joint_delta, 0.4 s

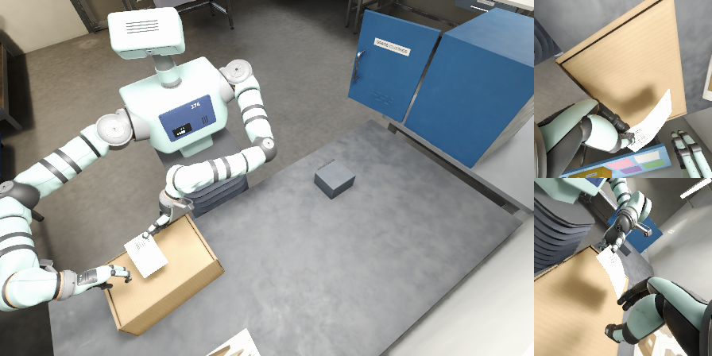R joints 52 86 -45 79 -76 98 71, 453 -407 214, 0 9 -100, 13 99 9, 33, tips 13 16 104, 18 62 105, 4 62 105. L joints 75 2 -60 89 -139 63 15, 376 -294 228, 32 -95 -4, 30 5 95, 0, tips 13 -34 105, 18 -42 105, 5 -42 105. Torso joints 294. Base. Camera 884 -138 925, -54 28 -79, 54 84 -7

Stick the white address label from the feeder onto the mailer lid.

R550474475505437522507501t500500500i500500500m500500500 L519465471427527444504500t505478490i498512495m499509495 B500500500
